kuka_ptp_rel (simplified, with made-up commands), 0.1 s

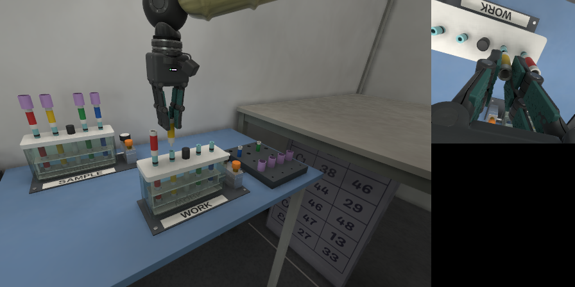R joints 143 12 50 91 -36 -74 50, 709 48 1099, 0 1 -100, -2 100 1, 16. Torso joints 484. Camera 272 218 1244, 74 -53 -40, -56 -83 6

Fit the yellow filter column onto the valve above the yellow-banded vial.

PTP_REL {A1 -0.04, A2 -0.01, A3 -0.08, A4 0.08, A5 -0.03, A6 0.14, A7 0.00}
GRIP(0.0)
